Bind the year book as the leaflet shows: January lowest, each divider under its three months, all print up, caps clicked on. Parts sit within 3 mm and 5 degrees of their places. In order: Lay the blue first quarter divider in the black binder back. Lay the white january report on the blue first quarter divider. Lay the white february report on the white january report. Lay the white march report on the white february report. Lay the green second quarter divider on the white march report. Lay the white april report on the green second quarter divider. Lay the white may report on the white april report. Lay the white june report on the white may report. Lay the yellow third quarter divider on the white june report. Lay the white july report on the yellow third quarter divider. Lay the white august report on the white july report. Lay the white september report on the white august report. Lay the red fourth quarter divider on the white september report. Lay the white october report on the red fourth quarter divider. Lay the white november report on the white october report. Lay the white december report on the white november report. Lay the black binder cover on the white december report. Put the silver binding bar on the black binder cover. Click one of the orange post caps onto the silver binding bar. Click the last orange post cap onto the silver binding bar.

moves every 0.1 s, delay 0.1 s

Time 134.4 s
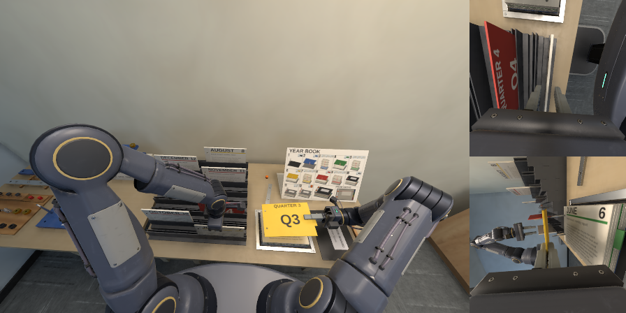C544 R579671328401516505516599499003e615590302 L487664318500600500493500400027e443544297

hold
L499501499
R499503499e504505498 L499507500
R499508499500501500500 L499514499
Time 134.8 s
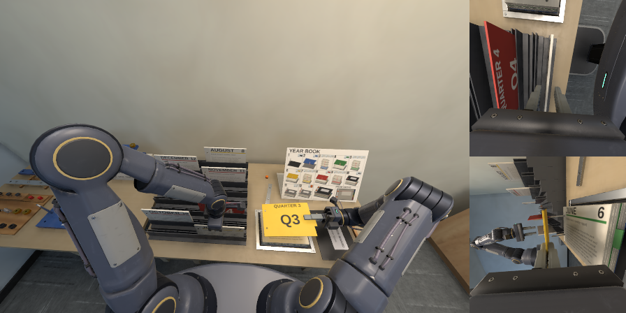C544 R579671328401516506516599499003e615590302 L487664318500600500493500400027e443544297

R499511499 L499518499
R499511499 L499518499
R499515499 L499517499
R499521499 L499515499500500500474
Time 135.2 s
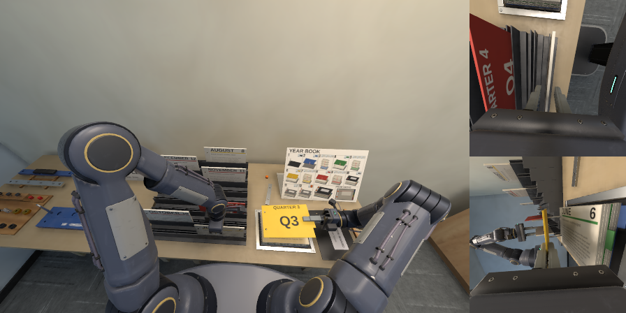C544 R579675328402516507516599498003e616593302 L487671318500600500493500400027e448547302

R499523499 L499509499
R499521499500500500534
R499512499
R499504499 L499500499
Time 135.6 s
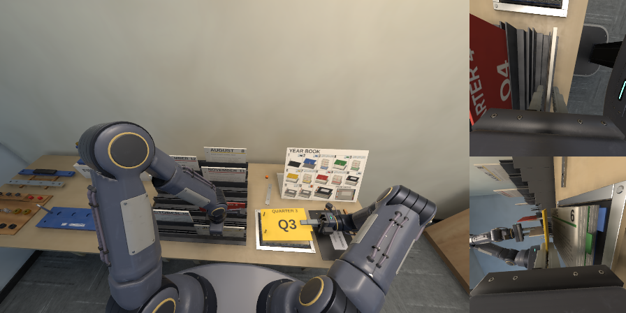C544 R579685328401516507516599498003e618602304 L487676318499600500493500400011e451549306

hold
hold
hold
hold
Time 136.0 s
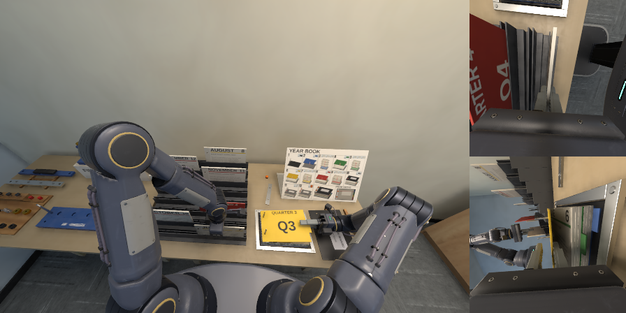C544 R579686328401516507516599498028e618604304 L487676318499600500493500400005e451549306

hold
R502499499 L499497499
R515499498 L499485499
R528498497501500500491 L499471500
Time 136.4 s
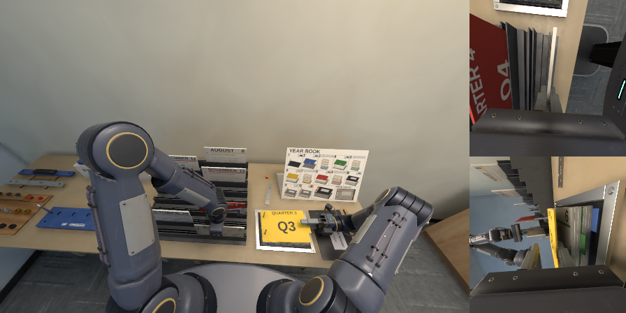C544 R580686328401516507516599498037e618604304 L487675318499600500493500400005e451548305

R530493497505500500500 L500459502496500500500
R522487499509499501500 L500454504492500500500
R504480502514499501500 L499452506488500500500
R489475503517499501500 L500451508485500500500
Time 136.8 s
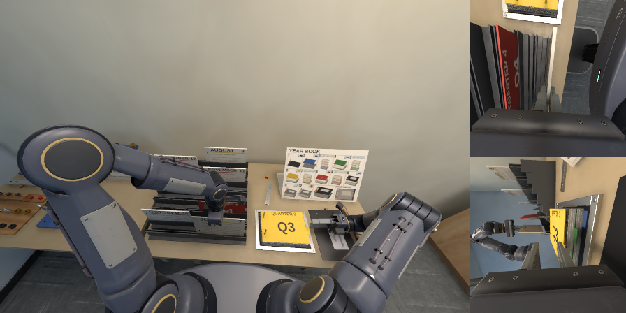C544 R591683327401514507515599508029e621605301 L487657320499600492493492401005e440544296

R482473503518499501500 L504453510485500501500
R481474503519498501500 L511456512487500501500
R481473503519498501500 L523463515490500500500
R482474502518498501500 L533474517494500500500
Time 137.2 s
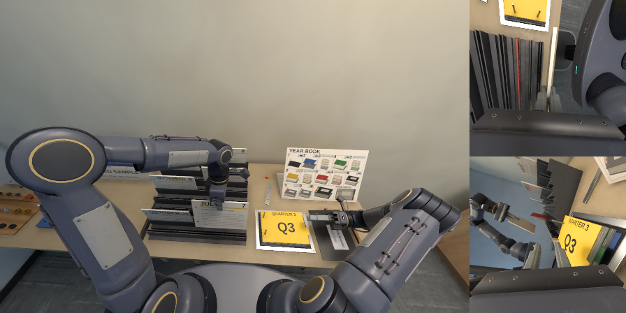C544 R584672329401511509514592535028e621596298 L491637325498596472493472404005e438544296

R482473502519499501500 L539480518497500500500
R482473503519499501500 L541484519498500500500
R481473503519498501500 L542485519
R481475502518498501500 L540486518
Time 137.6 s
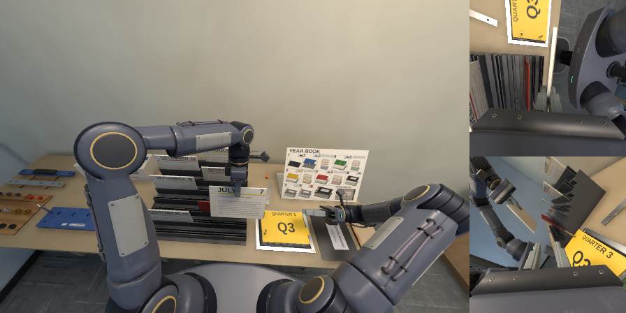C544 R576660330401508509512579560028e619586295 L508629333498594467493467406005e448549306

R481474502518499502500 L533487514500500500500
R482473502519499502500 L525490511499500500500
R482473502519498501500 L513495506
R481473502519498501500
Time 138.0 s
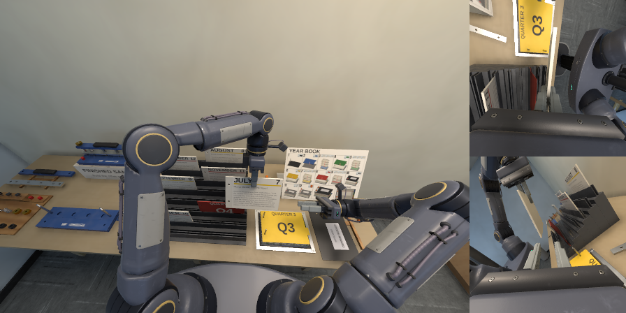C544 R568649332400503509509559580028e617579291 L522624339497594466493466406005e460554313

R479472502518499501500
R478472502517499501500
R477474502511499501500
R478479501504500500500
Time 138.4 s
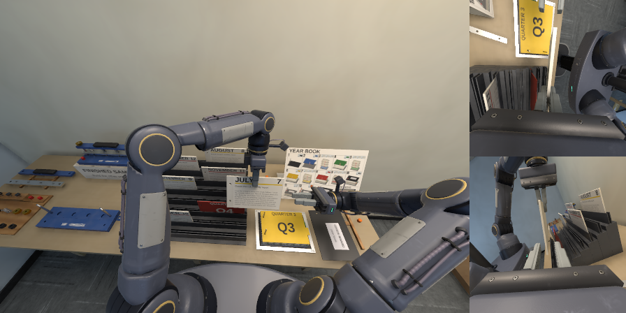C544 R560637333400500507507536593028e614572288 L522624339498594466493466406005e461555313

R486487500501500500500
hold
R499499499
hold
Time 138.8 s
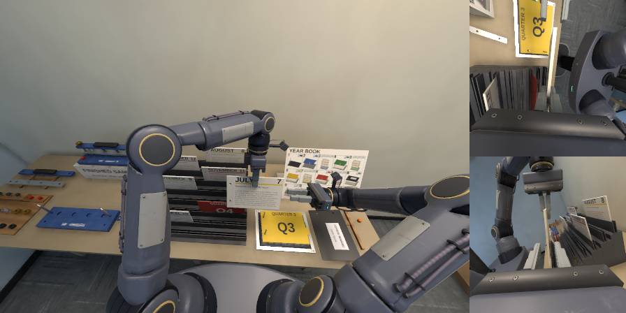C544 R555633334400500507506534594028e611567287 L522624339497594466493466406005e461555313

R497499498
R489499498
R480499499
R475499500
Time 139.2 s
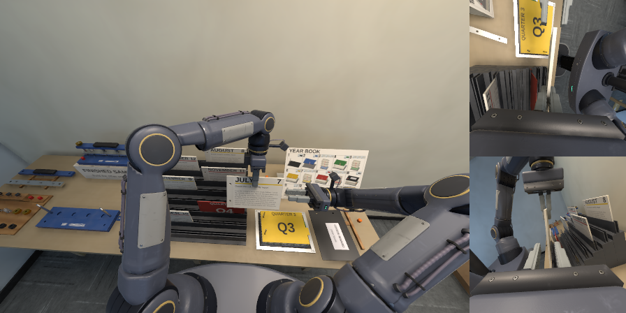C544 R552633334400500507506535594028e611567287 L522624339497594466493466406005e461555313

R473499500
R475499500
R479499501
R487499500
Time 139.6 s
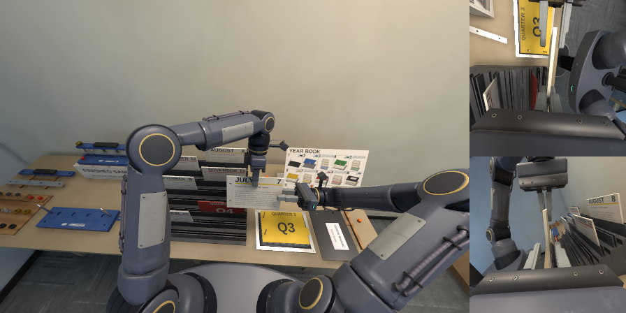C544 R542633334400500507506535594028e609567289 L522624339497594466493466406005e461555313

hold
hold
R499499499500500499472
hold
R498500498500500500500
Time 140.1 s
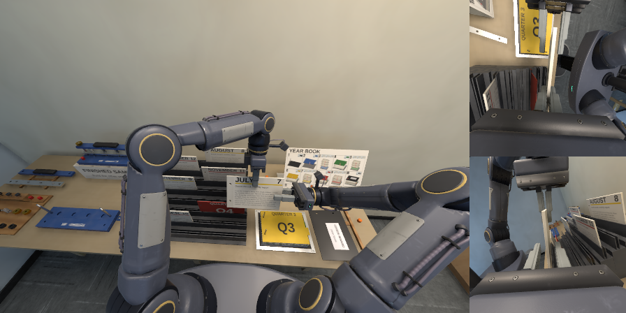C544 R540633335400500507506535594028e608566290 L522624339497594466493466406005e461555313

hold
R499499499
hold
hold
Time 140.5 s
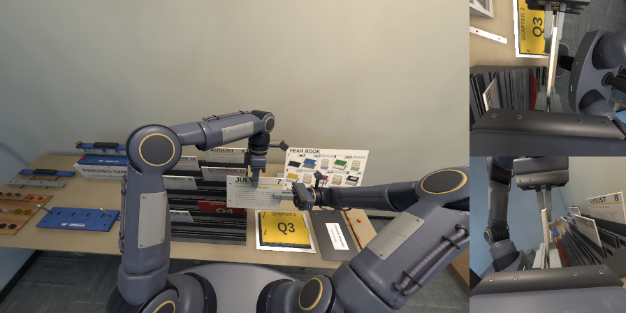C544 R540633334400500507507535594005e608566290 L522624339498594466493466406005e461555313

hold
L499500499501500500521
hold
hold
hold
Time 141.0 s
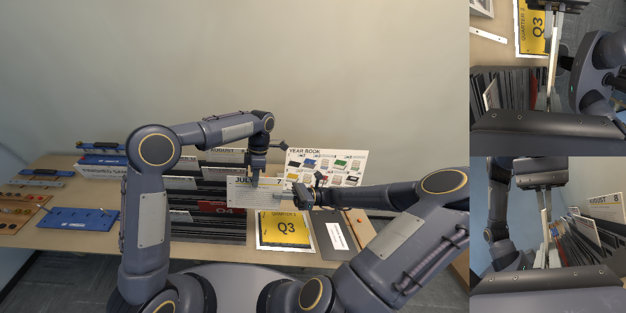C544 R540633334400501507507535594005e608566290 L522624339498594466493466406007e461555313

hold
hold
R500501498 L499496500
R504511495497500500500 L498484506
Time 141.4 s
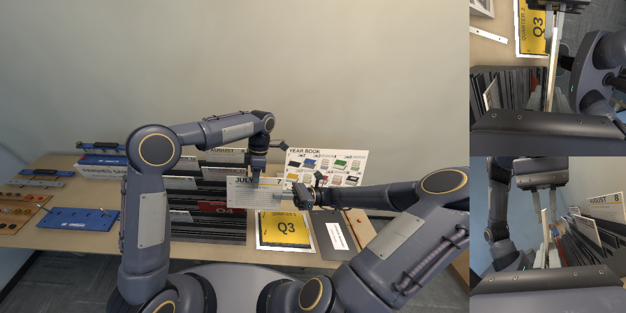C544 R540633334400501507507535594005e608566290 L522624339498594466493466406026e461555313

R511521491494501500500 L496473515501500500500
R521520490488501500500 L487478529504500500500
R530514491483501499500 L477489541507500500500
R533511493482501499500 L471496548509500499500
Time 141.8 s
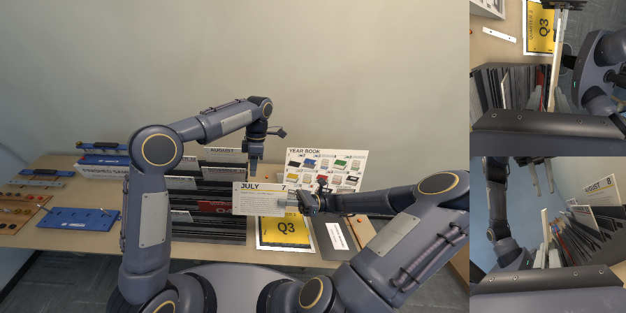C544 R547641331400502508508547588005e610570291 L519615349498595470493470405026e462555314

R532511494482501499500 L471500548509500499500
R532511494481501499500 L471501548509500500500
R533510494482502499500 L472501547510500500500
R532511494482502499500 L471501548510500499500
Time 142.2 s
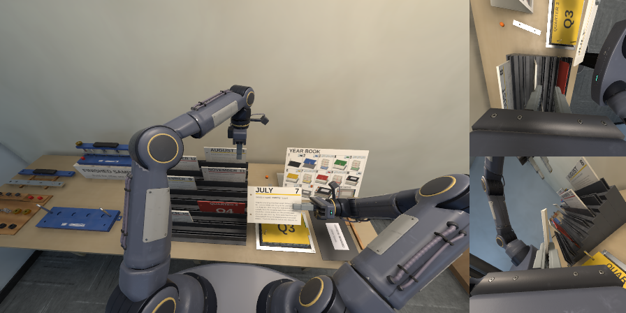C544 R562646328401506508510570571005e613572290 L507615371499599483493483402026e460559318

R529512495481501499500 L470502548510500499500
R525513496481501499500 L471506547510500500500
R519514497482501499500 L475511542508500500500
R514516498482502499500 L484520526505500500500
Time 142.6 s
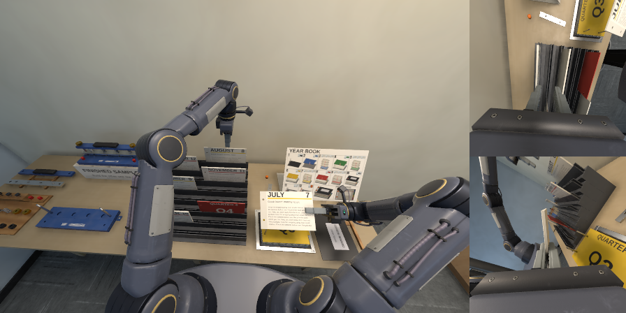C544 R575652326401510508513587548005e615575291 L495617392499600497493496400026e459565323

R510517500481502499500 L493526509503500500500
R505517500482501499500 L499517500
R502519501482501499500 L499505498
R500519502482501499500
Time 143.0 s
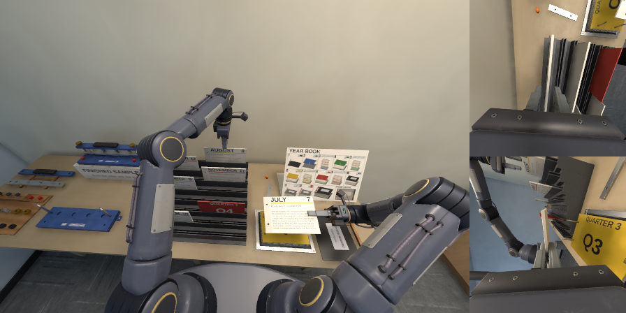C544 R579660327401513507515597521005e615580295 L493625397500600500493500400026e457569326

R499519502483501499500
R499520501488501500500
R499519500494501500500
R499512499
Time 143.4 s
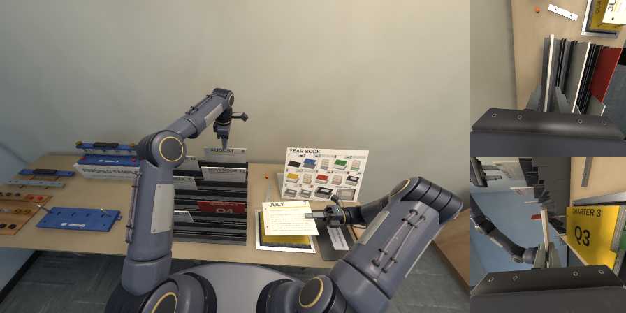C544 R579669328401515506515599500005e615587300 L492625397500600500493500400026e457569326

hold
hold
hold
R499503498 L499507499
R499508498 L499515499
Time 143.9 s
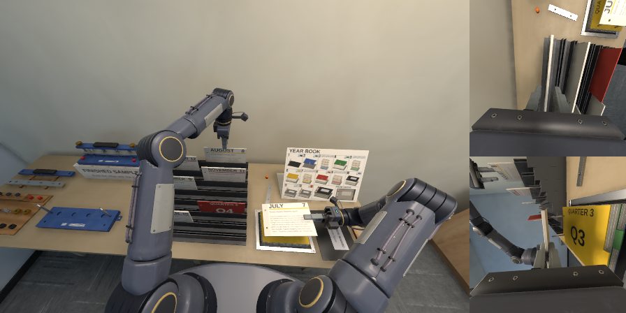C544 R579671328401516506516599499005e616590301 L492625396500600500493500400026e457569326

R499510498 L499519499
R499511499 L499518499
R499515499 L498517499
R499519499 L498515499500500499474
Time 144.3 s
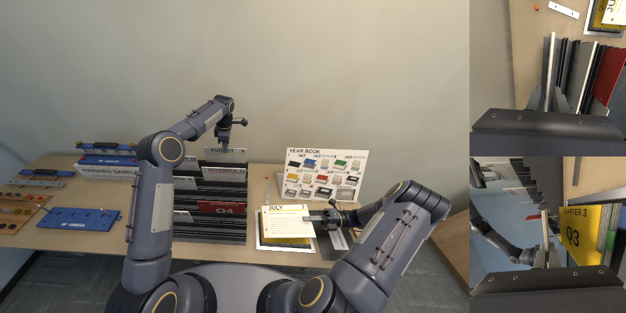C544 R579675327401516506516599499005e617594302 L493633397499600500493500400026e456570327

R499521499 L499509499
R499520499500500500532
R499513499 L499500498
hold
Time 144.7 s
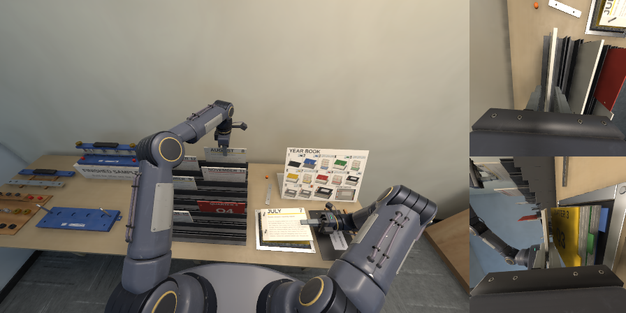C544 R579683327401516506516599499005e618602304 L493637397500600500493500400026e456571327

hold
L499499499
hold
R499499499
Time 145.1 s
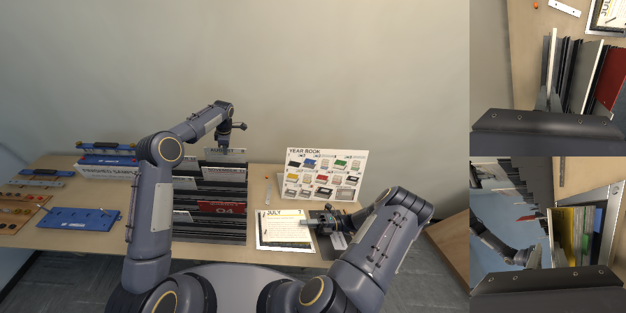C544 R579686327401516506516599499030e618603304 L492637397500600500493500400005e455570327

hold
R502499499 L499496499
R515499498 L499482499
R528498497501500500491 L499466497501500500500
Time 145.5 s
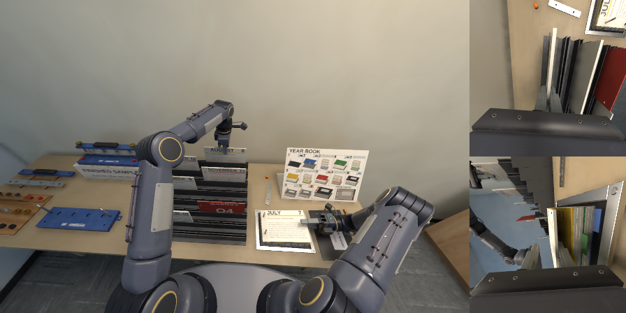C544 R580686327401516506516599499037e618603304 L493636397500600500493500400005e456570327

R530493497504500500500 L499455492505500500500
R523487499509499500500 L498449487509500500500
R504480501514499501500 L497448482511500499500
R488476503517499501500 L498451480511500499500
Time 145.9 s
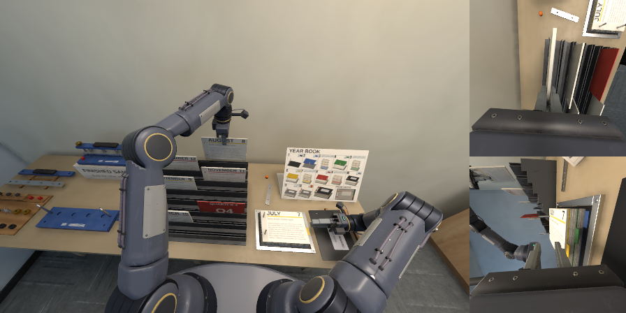C544 R591682327401515506515598508028e621604300 L492617393500600509493509401005e454562321

R482474503519499501500 L502456474509500499500
R482474503518498501500 L509467468
R482474503519498501500 L518488460496500500500
R481474503519499501500e500481490 L525509456488500501500
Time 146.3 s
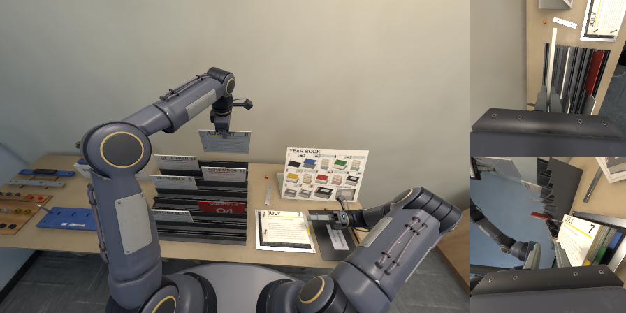C544 R584671329401512508514593535028e620595298 L495600381502598519493519402005e449550307

R481474503519499502500 L528521456484500501500
R481473503519499502500 L529524456483500501500
R481473502519499501500 L527525456483500501500e511509511
R482474502518499501500 L526523457484500501500
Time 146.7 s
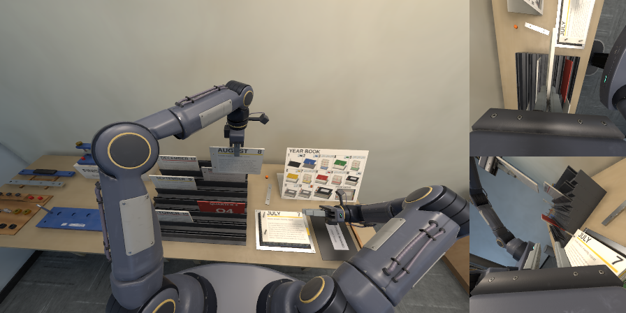C544 R576660330401507509511579561028e620587294 L507610362499600496493496400005e453549307

R482474502518498501500 L526524458484500501500
R482474502518498501500 L527525459484500500500
R481474502519499501500 L521522465487500500500
R481474502519499502500 L515515473490500500500
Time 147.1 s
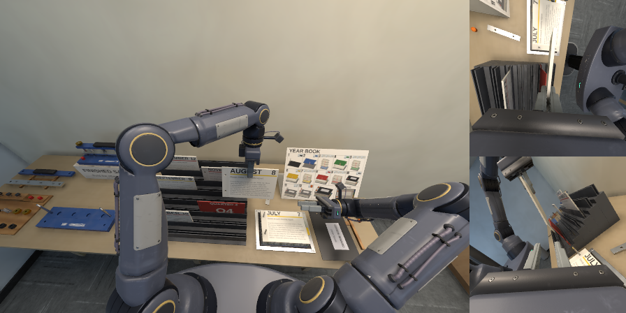C544 R568649332400504508509559580028e617579290 L519621344498596472494472404005e459553311

R479472502518499501500 L508508484
R478471503517499501500 L502503494498500500500
R477474502511499501500
R478479501505499501500
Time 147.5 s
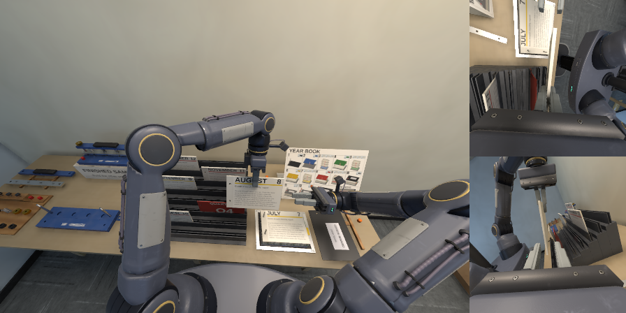C544 R561638333400501507507538592028e614572287 L522624339497594466494466406005e461555313

R486487499
R495495499500500500500
hold
hold
R489499499
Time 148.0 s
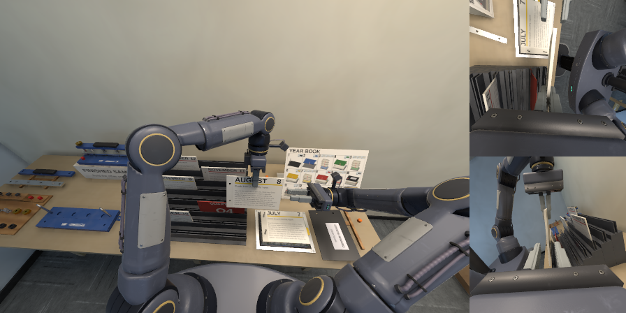C544 R555633334400500506506534594028e612568286 L522624339498594466494466406005e461555313

R478499499
R473499499
R473500500
R476500500
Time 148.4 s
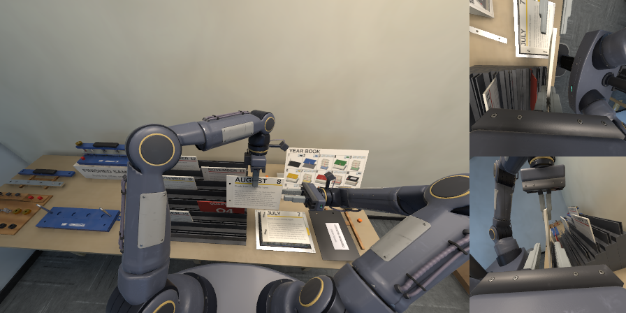C544 R548633334400500506506534594028e611567287 L522624339498594466494466406005e461555313

R479499500
R487499499
hold
hold
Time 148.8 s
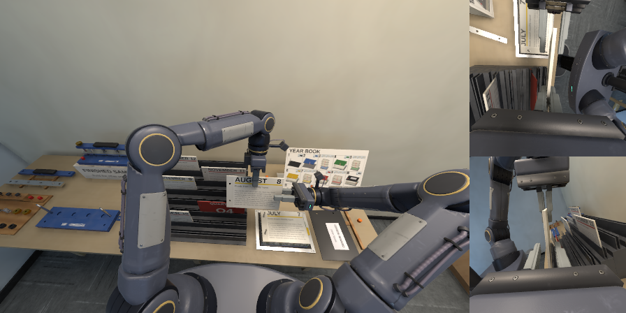C544 R540633334400500506506534594028e609567289 L522624339498594466494466406005e461555313

R499499499500501500472
hold
R499499499500500500500
hold
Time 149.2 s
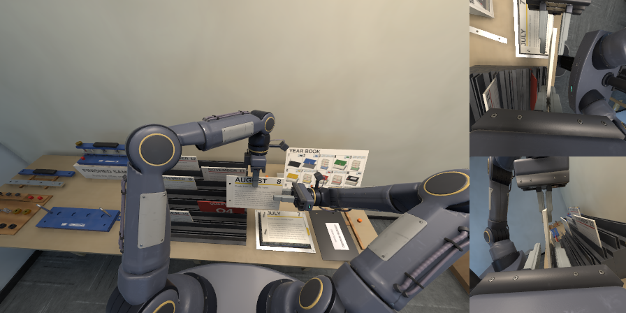C544 R539633334400500507507534594021e609567289 L522624339498594466494466406005e461555313

hold
hold
L499499500501500500521
hold
hold
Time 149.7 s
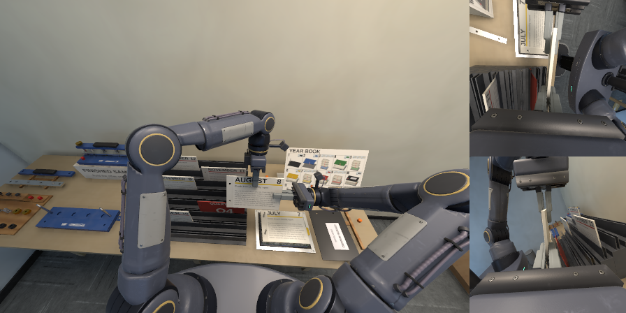C544 R540633334400500507507534594005e609567289 L522624339498594466493466406005e461555313

hold
hold
hold
R500501499 L498497499
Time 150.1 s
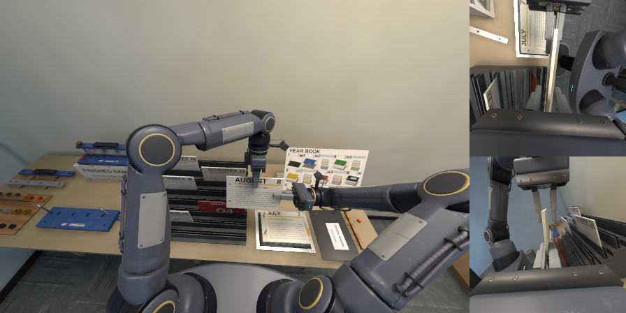C544 R540633334400500507506535594005e609567289 L522624339497594466493466406026e461555313

R504511495497500500500 L497484505
R511521490493500500500 L492473511
R521520490488501500500 L475482513502500500500
R529514492484501499500 L456497514505500500500
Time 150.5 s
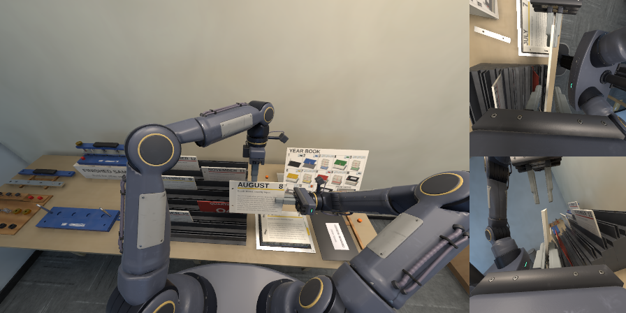C544 R543639332400501507507542591005e611570290 L520617343498594467493467406026e461554313

R531511493482501499500 L447505513506500499500
R533511493481502499500 L446508512506500499500
R534511493481502499500 L446510513506500500500
R533510494482501499500 L447510512506500500500
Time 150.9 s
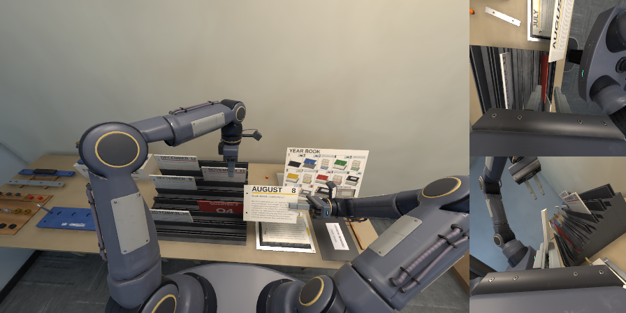C544 R558645329401504509510565575005e613572289 L498619349499597475493475403026e448550307

R532511495482501499500 L447510512506500500500
R530512495481501499500 L446509513506500500500
R525513496481501499500 L445509513506500500500
R520514497482501499500 L446510512505500500500
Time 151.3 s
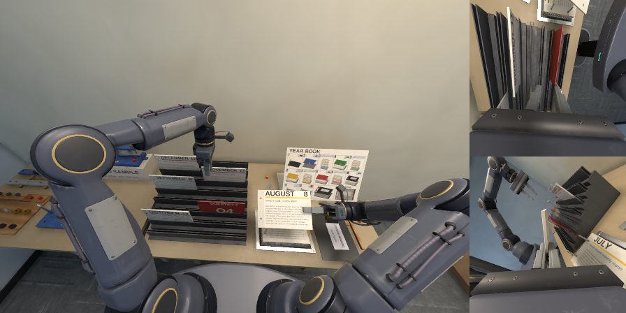C544 R571649327401508509512581557005e615575290 L478623355499598483493483402026e436548301

R515516498481502499500 L446510512506500500500
R510517499481502499500 L447509512506500500500
R505518500482501499500 L446509513506500500500
R501518501482501499500 L448510513506500500500
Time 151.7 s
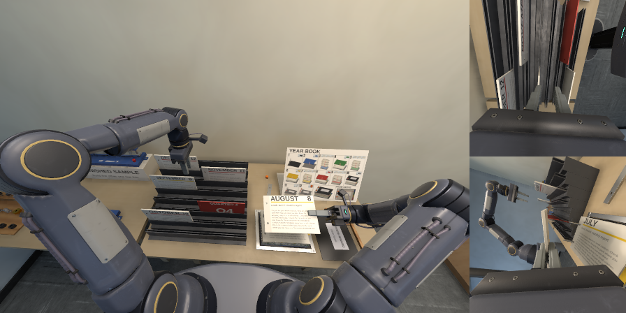C544 R578657326401512509514594531005e616579293 L454628361499600491493491401026e427547296

R500519502482501499500 L448514512506500500500
R500519502483501499500 L454519510505500500500
R500520501489501499500 L473524506
R500520500494501500500 L490527502
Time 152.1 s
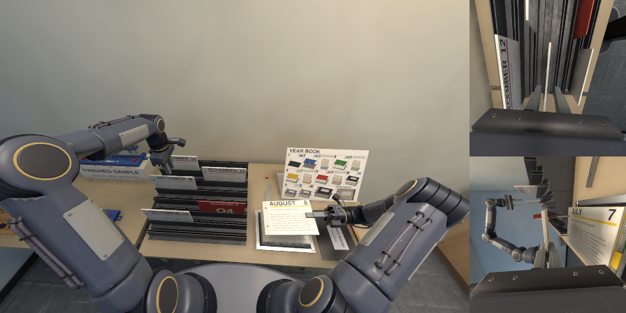C544 R579666328401516506516599502005e616585298 L431636367500600499493499400026e422549294

R500513499 L499518499501500500500
L500505498
hold
hold
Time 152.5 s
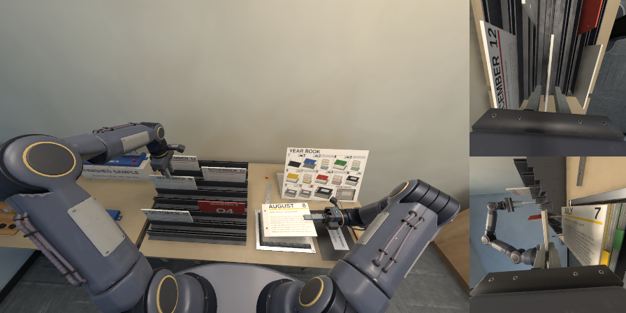C544 R579671328401516506516599499005e617590300 L430642367500600500493500400026e421551296

R500503499 L500507500
R500507499 L500515500
R500509499 L500518499
R500510499 L499518499
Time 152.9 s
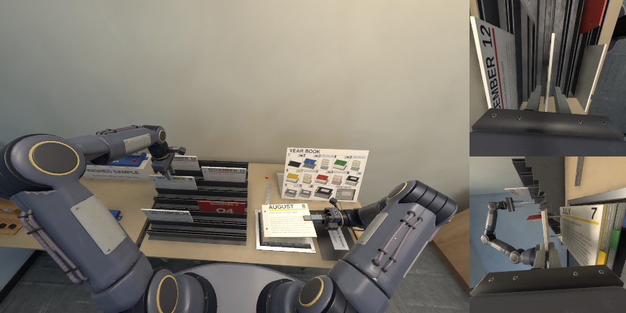C544 R579673327401516506516599499005e617591301 L431646367500600500493500400026e420551298

R500513499 L499517499
R499518499 L499516498500500500474
R499519499 L500508499
R500519499500500500532 L500502499
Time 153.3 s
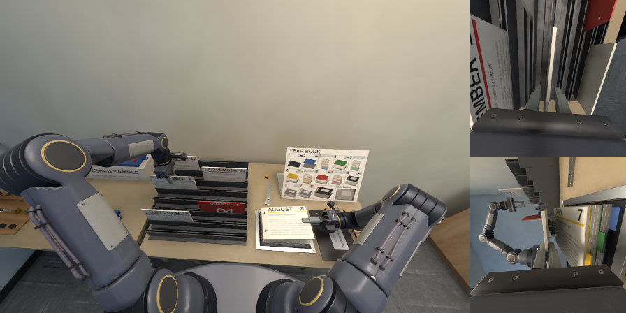C544 R579680327401516506516599499005e618597302 L430654367500600500493500400026e420554301

R499512499
hold
hold
hold
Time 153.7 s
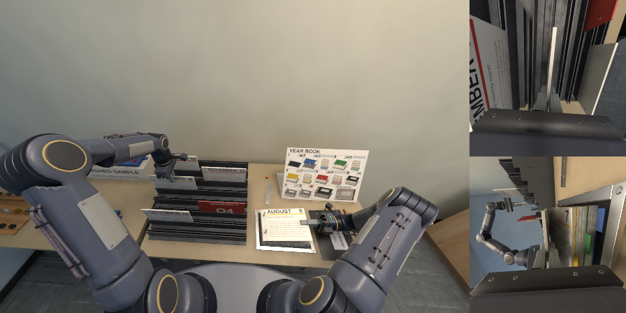C544 R579684327401516506516599499007e619602303 L430654367500600500493500400005e420554301

hold
hold
hold
R503499499 L500497499
R516499498 L500482499
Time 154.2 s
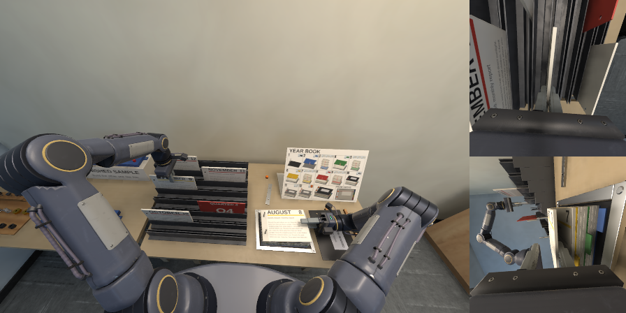C544 R579684327401516506516599499037e619602303 L430654367500600500493500400005e420554301

R529499497501500500491 L499465499
R531494498504499500500 L499452496
R524487499509499500500 L500446494501500500500
R506480501514499501500 L499444493
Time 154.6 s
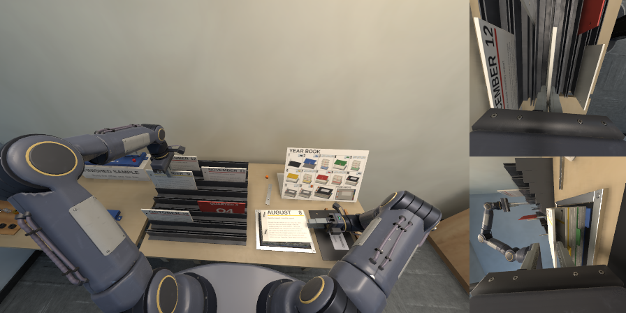C544 R589683327401515506516599501030e621604301 L430641367500600500493500400005e421550295

R489477502517499501500e502483491 L500445493
R481476503518499501500 L506448491
R481474503519499501500 L515453489499500500500
R482475503519498501500 L531474487497500500500
